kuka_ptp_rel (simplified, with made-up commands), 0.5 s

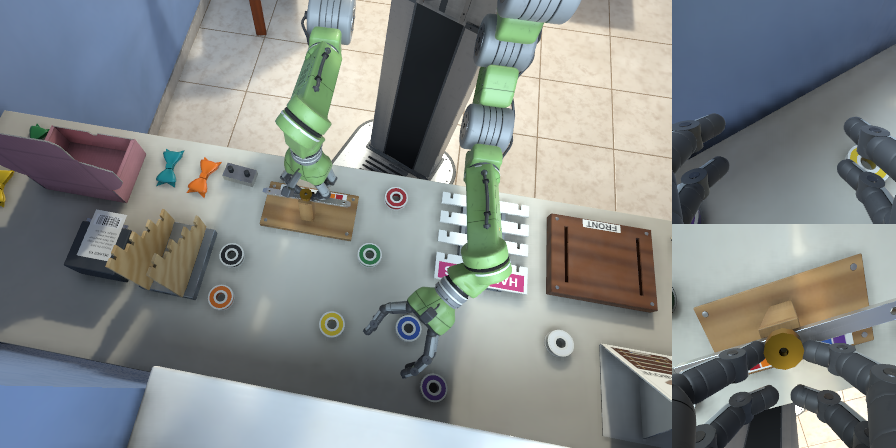R joints -25 -16 93 31 53 -139 161, 468 -16 137, 0 -1 -100, 14 -99 0, 23, tips 18 -19 144, 18 20 144, -18 12 142, -18 -12 142. L joints 25 -12 53 62 60 -68 61, 663 315 132, 84 -23 -50, -26 -97 0, 87, tips 18 52 147, 18 -52 147, -18 -51 147, -18 51 147. Torso joints 686. Base. Camera 794 267 1013, -30 -20 -93, -56 83 1

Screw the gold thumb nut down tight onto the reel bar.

R: PTP_REL {A1 0.41, A2 0.42, A3 -2.39, A4 3.89, A5 2.23, A6 -2.90, A7 -6.84}
R: GRIP(37.3)
R: SET_thumb({thumb_x 0.0, thumb_y -19.7, thumb_z 8.2})
R: SET_index({index_x 0.0, index_y 25.8, index_z 12.2})
R: SET_middle({middle_x 0.0, middle_y 27.9, middle_z 12.2})
R: SET_ring({ring_x 0.0, ring_y -27.9, ring_z 12.3})
L: PTP_REL {A1 0.00, A2 -0.70, A3 1.76, A4 -1.21, A5 0.02, A6 0.14, A7 -0.17}
SET_torso({t1 -2.2})
